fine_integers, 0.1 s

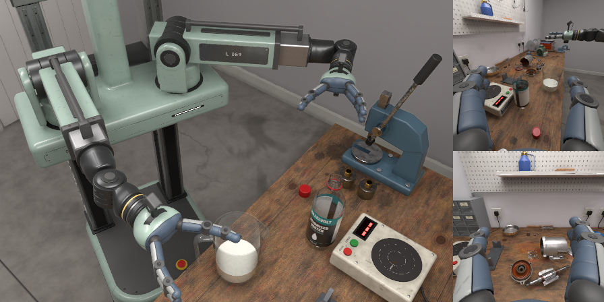R 740 -85 316, 93 36 -3, 36 -93 5, 126, tips 0 -75 146, 12 74 147, -12 74 147. L 493 391 283, 69 -72 -7, -72 -69 -7, 126, tips 0 75 145, 12 -74 147, -12 -74 147. Camera 1085 -237 954, -62 35 -70, 48 88 0
74036,-8516,31590,-20604,-4328,-20214,12610,0,-7493,14557,1151,7372,14670,-1152,7372,14670,49347,39125,28334,18077,-8512,17402,12610,0,7515,14544,1152,-7410,14652,-1151,-7410,14652

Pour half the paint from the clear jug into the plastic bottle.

73444,-4645,31573,-21322,-2217,-21722,12610,0,-7487,14559,1151,7360,14675,-1151,7360,14675,48894,39573,28349,18136,-8440,17458,12610,0,7516,14543,1152,-7410,14652,-1151,-7410,14652
